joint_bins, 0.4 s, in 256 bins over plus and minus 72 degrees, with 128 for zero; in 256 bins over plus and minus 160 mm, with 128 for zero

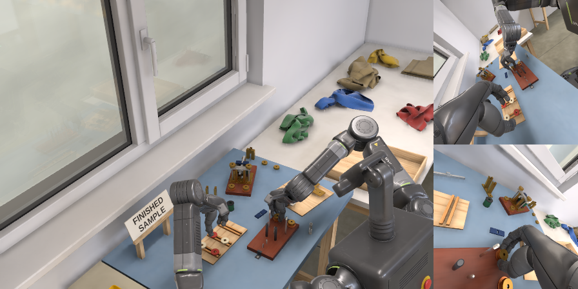R joints 127 21 -106 118 74 -88 115, 474 -48 34, 1 0 -100, 95 -32 1, 19, tips 15 29 125, 23 62 125, 6 62 125, -10 41 58, -21 40 52. L joints 106 60 -56 97 119 -95 -27, 451 256 190, 0 0 -100, -25 97 0, 39, tips 15 -20 125, 24 -74 125, 7 -74 126, -10 -40 66, -22 -39 59. Torso joints 160. Base. Camera -361 931 1167, 64 -54 -54, -67 -75 -4

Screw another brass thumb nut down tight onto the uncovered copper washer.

129 111 126 105 155 105 174 49 127 122 129 129 131 128 128 129 129 128 128 128 127 128 128 129 128 128 128 128 127 129 104 128 128 128 128 128 128 128 128 128 128 128 128 128 128 128 126 128 128 128
